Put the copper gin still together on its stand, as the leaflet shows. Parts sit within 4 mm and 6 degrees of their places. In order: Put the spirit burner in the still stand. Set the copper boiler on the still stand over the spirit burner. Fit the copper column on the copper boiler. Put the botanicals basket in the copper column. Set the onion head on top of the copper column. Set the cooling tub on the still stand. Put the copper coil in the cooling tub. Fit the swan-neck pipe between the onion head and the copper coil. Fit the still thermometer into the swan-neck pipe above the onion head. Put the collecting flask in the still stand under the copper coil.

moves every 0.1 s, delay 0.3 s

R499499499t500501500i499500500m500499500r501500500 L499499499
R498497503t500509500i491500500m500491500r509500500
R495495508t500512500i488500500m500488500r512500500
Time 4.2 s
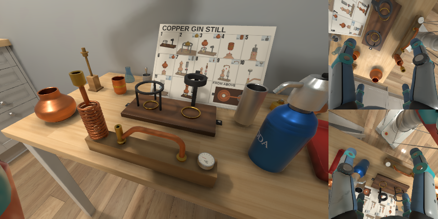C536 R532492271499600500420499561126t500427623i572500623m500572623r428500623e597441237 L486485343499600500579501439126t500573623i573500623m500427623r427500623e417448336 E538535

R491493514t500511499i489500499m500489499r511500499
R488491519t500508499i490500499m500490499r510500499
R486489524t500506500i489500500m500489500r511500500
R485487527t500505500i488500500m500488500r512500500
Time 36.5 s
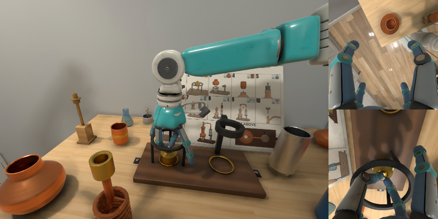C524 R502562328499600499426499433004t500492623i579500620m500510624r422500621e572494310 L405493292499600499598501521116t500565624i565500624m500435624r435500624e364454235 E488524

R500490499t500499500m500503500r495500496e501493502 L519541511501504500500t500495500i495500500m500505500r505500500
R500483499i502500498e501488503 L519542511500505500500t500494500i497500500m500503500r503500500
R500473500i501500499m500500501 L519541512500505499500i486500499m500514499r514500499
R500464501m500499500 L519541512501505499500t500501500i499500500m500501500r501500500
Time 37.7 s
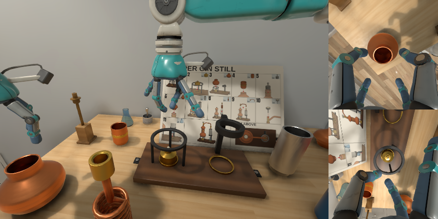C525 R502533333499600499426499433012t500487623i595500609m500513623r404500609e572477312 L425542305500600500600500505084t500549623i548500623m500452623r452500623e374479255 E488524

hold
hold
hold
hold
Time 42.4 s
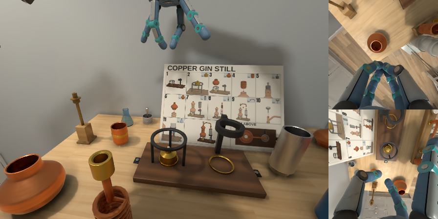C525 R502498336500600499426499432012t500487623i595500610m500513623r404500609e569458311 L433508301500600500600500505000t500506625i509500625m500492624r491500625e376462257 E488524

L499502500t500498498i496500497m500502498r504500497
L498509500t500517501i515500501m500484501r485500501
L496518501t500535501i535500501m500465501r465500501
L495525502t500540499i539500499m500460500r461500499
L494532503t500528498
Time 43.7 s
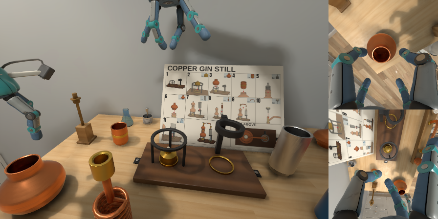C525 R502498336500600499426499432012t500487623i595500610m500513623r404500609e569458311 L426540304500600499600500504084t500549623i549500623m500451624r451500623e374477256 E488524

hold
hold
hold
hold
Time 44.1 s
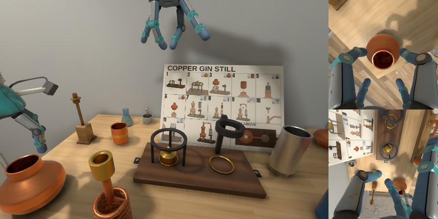C525 R502498336500600499426499432012t500487623i595500610m500513623r404500609e569458311 L425547305500600500600500504084t500549623i549500623m500451624r451500623e374481255 E488524

hold
L500498500
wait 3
L500506499t500495500i495500500m500504499r505500500
L500513499
L500517499t500495500i495500500m500505500r505500500
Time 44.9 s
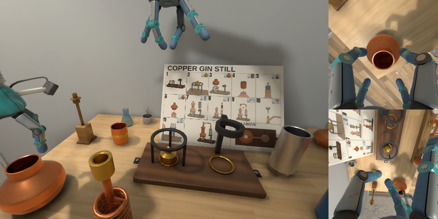C525 R502498336500600499426499432012t500487623i595500610m500513623r404500609e569458311 L425546305500600500600500504084t500549623i549500623m500451624r451500623e374481255 E488524

L500518499t500495500i495500500m500505500r505500500
L500515499t500498500
L500510499t500492499i488500498m500512498r512500498
L501505499t500497500i496500500m500504500r504500500
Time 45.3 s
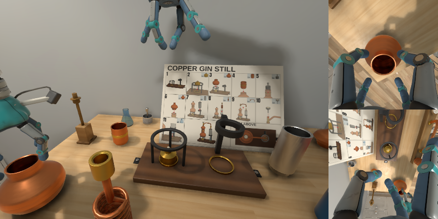C525 R502498336500600499426499432012t500487623i595500610m500513623r404500609e569458311 L425553305500600500600500504075t500544623i544500623m500455623r456500623e375484255 E488524

Lt500501500i501500500m500499500r499500500
Lt500503501i504500501m500496501r496500501
hold
Lt500496500i496500500m500504500r504500500
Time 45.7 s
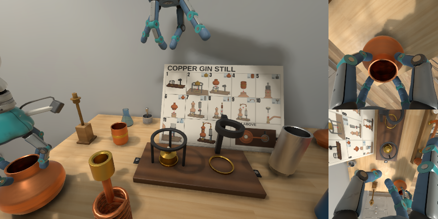C525 R502498336500600499426499432012t500487623i595500610m500513623r404500609e569458311 L425557305500600500600500504062t500538623i537500622m500463622r463500622e375487256 E488524

Lt500495500i495500500m500505500r505500500
Lt500495500i495500500m500505500r505500500
Lt500495500i495500500m500505500r505500500
Lt500495500i495500500m500505500r505500500
Lt500495500i495500500m500505500r505500500
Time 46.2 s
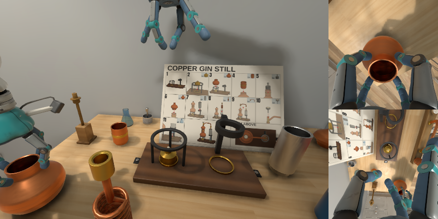C525 R502498336500600499426499432012t500487623i595500610m500513623r404500609e569458311 L425557305500600500600500504061t500537623i537500623m500463623r463500623e375487256 E488524

Lt500495500i495500500m500499500r499500500
Lt500496499i494500499m500506499r506500499
L500499499t500490496i485500495m500517495r517500495
Lt500483493i477500490m500526490r526500490
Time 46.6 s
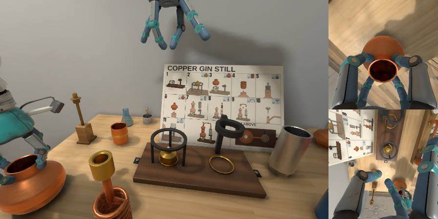C525 R502498336500600499426499432012t500487623i595500610m500513623r404500609e569458311 L425557305500600500600500504053t500531624i532500623m500465623r466500623e375487256 E488524

L500498499t500483493i476500489m500526489r526500489
L500491499i476500490m500525490r525500490
L501483499
L503474498
L504467497
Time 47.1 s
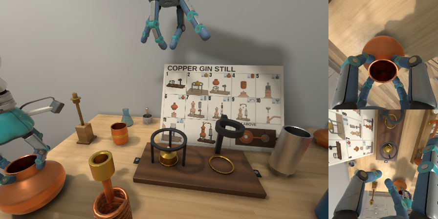C525 R502498336500600499426499432012t500487623i595500610m500513623r404500609e569458311 L425557305500600500600500504049t500530623i531500623m500468623r468500623e375487255 E488524

L505461496
L507457495
L507453495
L508452495
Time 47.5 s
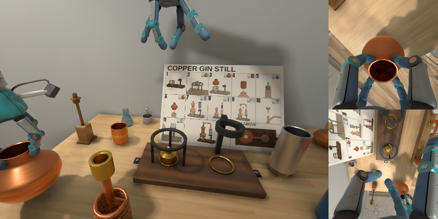C525 R502498336500600499426499432012t500487623i595500610m500513623r404500609e569458311 L426546304500600500600500504049t500530623i531500623m500468623r468500623e374482255 E488524

L507453495
L507455495
L506461496
L506467496
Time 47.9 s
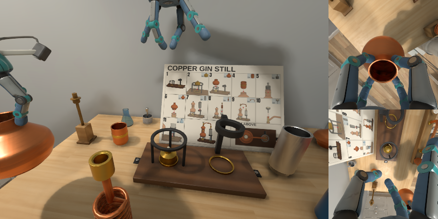C525 R502498336500600499426499432012t500487623i595500610m500513623r404500609e569458311 L430526303500600501600500504049t500530623i531500623m500468623r468500623e374473256 E488524

L504473497e503485501
L503480497e502488500
L502488498e501494500
Le500499500
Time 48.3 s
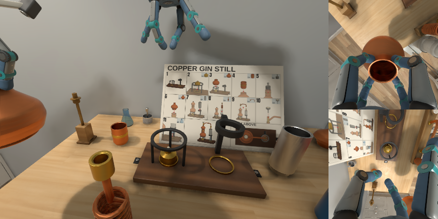C525 R502498336500600499426499432012t500487623i595500610m500513623r404500609e569458311 L432511301500600500600500504049t500530623i531500623m500468623r468500623e375465257 E488524

hold
hold
hold
hold
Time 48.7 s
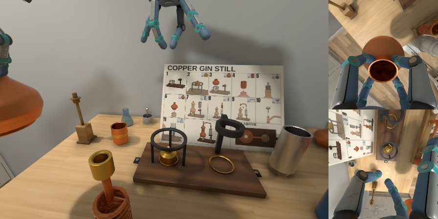C525 R502497336500600499426499432012t500487623i595500610m500513623r404500609e569458311 L432507301500600500600500505049t500530623i531500623m500468623r468500623e376461257 E488524

L500499499
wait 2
L501497498
Li477499490m499525490r525499490
Li477499490m499525490r525499490
Li477499490m499525490r525499490 B500500494
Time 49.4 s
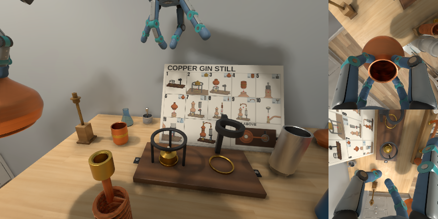C525 R502498336500600499426499432012t500487623i595500610m500513623r404500609e569458311 L432508301500600500600500505049t500530623i531500623m500468623r468500623e376462257 E488524

Li477499491m499525490r525499490 B500500485
Li477499491m499525490r525499490 B500500472
R502498498 L502497499i477499490m499525490r525499490 B500499461
Li477499490m499525490r525499490 B500498452
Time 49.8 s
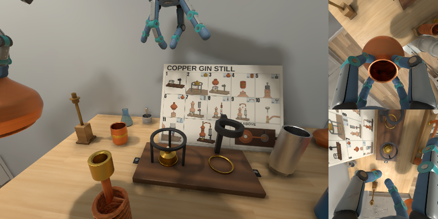C525 R502498336500600499426499432012t500487623i595500610m500513623r404500609e569458311 L432508301500600500600500505049t500530623i531500623m500468623r468500623e376462256 E488524

R501499500 Li477498490m499525490r525498490 B500496445
R501499501 Li477498490m499525490r525498490 B500494437
L501498501500501500500t500484494i477498490m499525490r525498490 B500492432
Li477498491m499525490r525498490 B500490429
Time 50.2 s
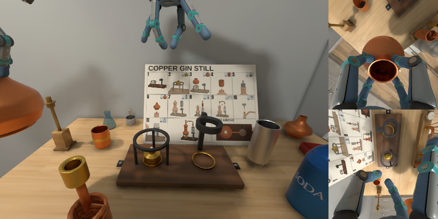C524 R502497336500600499426499432012t500487623i595500610m500513623r404500609e567458313 L433507301500600501600500505049t500530623i531500623m500468623r468500623e375462255 E488524

R501499500 Li477498491m499525490r525498490 B500487428
Li477498490m499525490r525498490 B500484427
Li477498490m499525490r525498490 B499481429
Li477498491m499525490r525498490 B499478433
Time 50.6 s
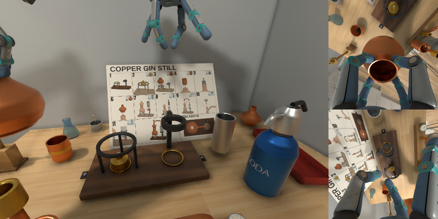C524 R502497336500600499426499432012t500487623i595500610m500513623r404500609e567458313 L433508301500600500600500504049t500530623i531500623m500468623r468500623e375462254 E488524

Li477498491m499525490r525498490 B500475432
Li477498490m499525490r525498490 B501473435
Li477498490m499525490r525498490 B501470444
Li477498491m499525490r525498490 B502468451
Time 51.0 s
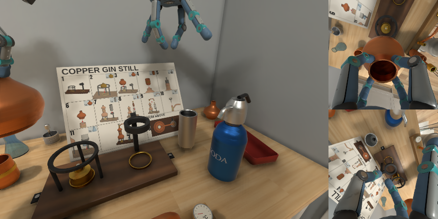C524 R502497336500600499426499432012t500487623i595500610m500513623r404500609e567458313 L433508301500600500600500504049t500530623i531500623m500468623r468500623e375462254 E488524

Li477498491m499525490r525498490 B503466454
Li477498491m499525490r525498490 B505464469
Li477498490m498525490r525498490 B505463485
R498499500 L499498499i477498490m498525490r525498490 B505462501
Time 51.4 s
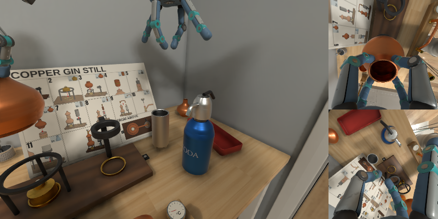C524 R502497336500600500426500432012t500487623i595500610m500513623r404500609e568458313 L433508301500600501600500504049t500530623i531500623m500468623r468500623e376462255 E488524

L498497496500499500500i477498491m498525490r525498490
Li477498491m498525490r525498490
Li477498491m498525490r525498490
Li477498491m498525490r525498490
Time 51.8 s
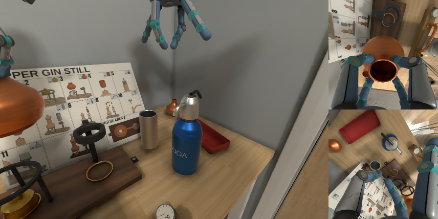C525 R502498336500600499426499432012t500487623i595500610m500513623r404500609e570458310 L433508301500600500600500504049t500530623i531500623m500468623r468500623e377462257 E488524

Li477498491m498525490r525498490
Li477498491m498525490r525498490
Li477498491m498525490r525498490
Li477498491m498525490r525498490
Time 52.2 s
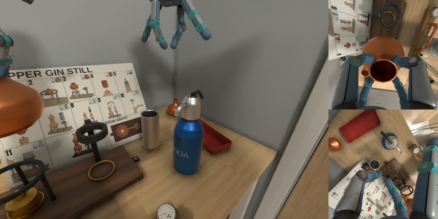C525 R502497336500600499426499432012t500487623i595500610m500513623r404500609e570458311 L433508301500600500600500504049t500530623i531500623m500468623r468500623e376462257 E488524

Li477497491m498525490r525497490
Li477497491m498525490r525497490 B500500500 E501500
Li477497491m498525490r525497490 E516500
Li477497491m498525490r525497490 E544500
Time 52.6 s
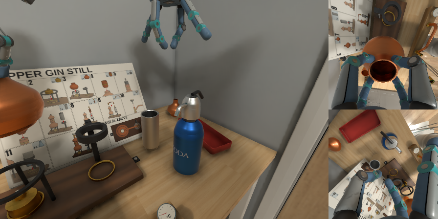C525 R502497336500600499426499432012t500487623i595500610m500513623r404500609e570458311 L433508301500600500600500504049t500530623i531500623m500468623r468500623e376462257 E488524

R498498498 L499497498i477497490m498525490r525497490 E578500
R497499500 L497498499i477497491m498525490r525497490 E606500
L499497498i477497491m498525490r525497490 E621500
R502498497 L501497498i477497491m498525490r525497490 E618500
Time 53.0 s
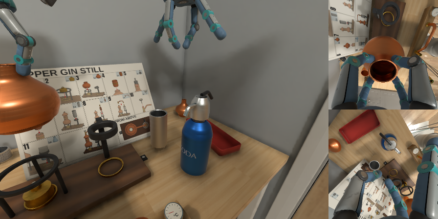C525 R513497335500600499420499440012t500487623i595500610m500513623r404500609e578458303 L441507307500600500600500494049t500530623i531500623m500468623r468500623e380462270 E494524

L502498499i477497491m498525490r525497490 E598500
Li477497491m498525490r525497490 E564500
Li477497491m498525490r525497490
Li477497491m498525490r525497490
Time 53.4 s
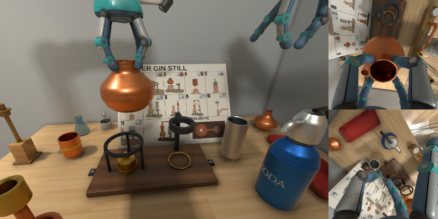C524 R563497316499600500401499486012t500487623i595500610m500513623r404500609e604458257 L486507326500600500585500447049t500530623i531500623m500468623r468500623e414462322 E523524

Li477497491m498525490r525497490
L500497499i477497491m498525490r525497490
Li477497491m498525490r525497490
Li477497491m498525490r525497490
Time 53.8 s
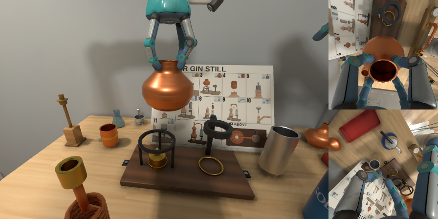C525 R576497305499600500400499502012t500487623i595500610m500513623r404500609e608458240 L502508327500600500575500434049t500530623i531500623m500468623r468500623e431462335 E532524

L499498499i477497491m498525490r525497490
L497504499i477497491m498525490r525497490
L494512499i477497491m498525490r525497490
L491522498i477497491m498525490r525497490
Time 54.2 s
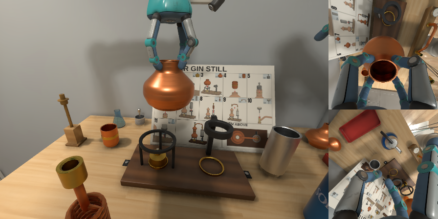C525 R577497304499600500400499503012t500487623i595500610m500513623r404500609e608458240 L503508327500600500575500434049t500530623i531500623m500468623r468500623e431462335 E532524

L488530498i477497491m498525490r525497490
L488532499i477497491m498525490r525497490
L489530499i477497491m498525490r525497490
L492524498i477497491m498525490r525497490
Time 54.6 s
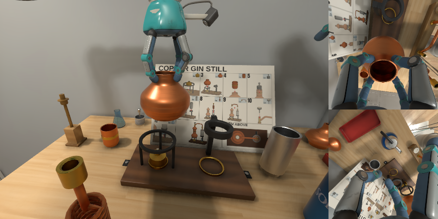C525 R577497304499600500400499503012t500487623i595500610m500513623r404500609e608458240 L500516327500600500575500434049t500530623i531500623m500468623r468500623e429465335 E532524

L495516498i477497491m498525490r525497490
L498507499i477497491m498525490r525497490
L500501499i477497491m498525490r525497490
Li477497491m498525490r525497490
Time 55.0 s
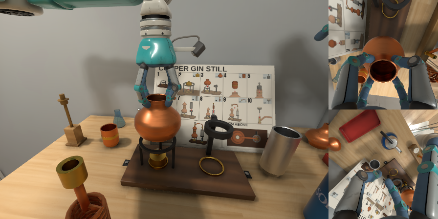C525 R577497304499600500400499503012t500487623i595500610m500513623r404500609e608458240 L496529327500600500575500434049t500530623i531500623m500468623r468500623e424472335 E532524

Li477497491m498525490r525497490
Li477497491m498525490r525497490
L499499499i477497491m498525490r525497490
L500501499i477497491m498525490r525497490
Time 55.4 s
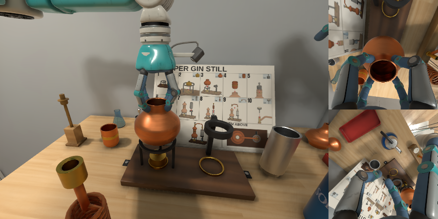C525 R577497304499600500400499503012t500487623i595500610m500513623r404500609e608458240 L496530327500600500575500434049t500530623i531500623m500468623r468500623e424473335 E532524

L500502499i477497491m498526490r525497490
L500503499i477496491m498526490r525497490
L499503499i477496491m498526490r525497490
L499502499i477496491m498526490r525497490
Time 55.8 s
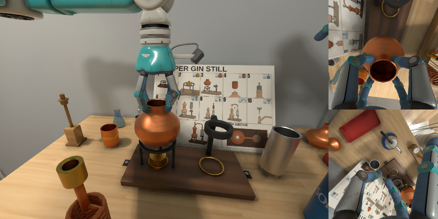C525 R577497304499600500400499503012t500487623i595500610m500513623r404500609e608458240 L496531327500600500575500434049t500530623i531500623m500468623r468500623e424473335 E532524

L500502499i477496491m498526490r526496490
L500502499i477496491m497526490r526496490
L500502499i477496491m497526490r526496490
L499503499i477496491m497526490r526496490
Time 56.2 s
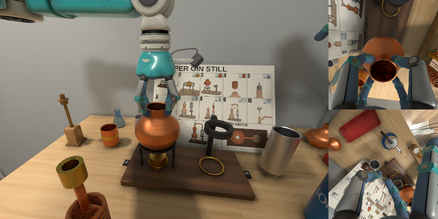C525 R577497304499600500400499503012t500487623i595500610m500513623r404500609e608458240 L496534327500600500575500434049t500530623i531500623m500468623r468500623e424475335 E532524

Li477496491m497526490r526496490
L500497499i477496491m497526490r526496490
Lt500485495i477496491m497526490r525496490
L500498499i477496491m497526490r526496490
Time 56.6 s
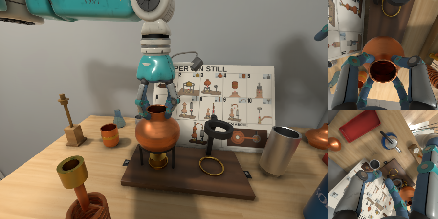C524 R577497304499600500400499503012t500487623i595500610m500513623r404500609e608458240 L496535327500600500575500434049t500530623i531500623m500468623r468500623e424476335 E532524

Li477496491m497526490r526496490
Li477496491m497526490r526496490
Li477496491m497526490r526496490
L500499499t500488496i482497494m498520493r520497493
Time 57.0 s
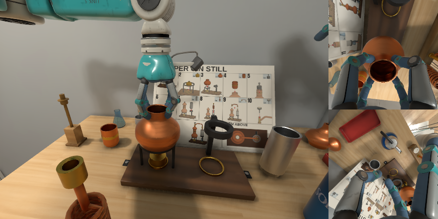C525 R577497304499600500400499503012t500487623i595500610m500513623r404500609e608458240 L496535327500600500575500434049t500530623i531500623m500468623r468500623e425476335 E532524

Lt500496499i494499498m499507498r507499498
Lt500501500i501500500m500499500r499500500
Lt500502500i502500500m500498500r498500500
Lt500503500i503500500m500497500r497500500
